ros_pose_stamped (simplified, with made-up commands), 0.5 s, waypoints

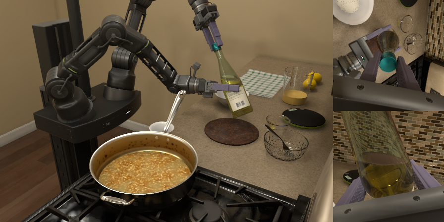R 675 137 1050, 99 13 7, 10 -92 37, 77. L 555 182 1193, 56 -26 -79, 71 -35 62, 32. Camera 1029 -922 1483, -49 76 -44, 84 54 -2
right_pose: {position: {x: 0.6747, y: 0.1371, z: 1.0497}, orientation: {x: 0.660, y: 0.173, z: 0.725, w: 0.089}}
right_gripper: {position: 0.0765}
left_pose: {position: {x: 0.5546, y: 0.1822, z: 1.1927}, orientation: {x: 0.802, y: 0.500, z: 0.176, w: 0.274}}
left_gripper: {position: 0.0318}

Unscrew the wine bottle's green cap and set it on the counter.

right_pose: {position: {x: 0.6744, y: 0.1379, z: 1.0514}, orientation: {x: 0.657, y: 0.176, z: 0.727, w: 0.090}}
right_gripper: {position: 0.0664}
left_pose: {position: {x: 0.5530, y: 0.1811, z: 1.1947}, orientation: {x: 0.443, y: 0.836, z: 0.013, w: 0.324}}
left_gripper: {position: 0.0000}
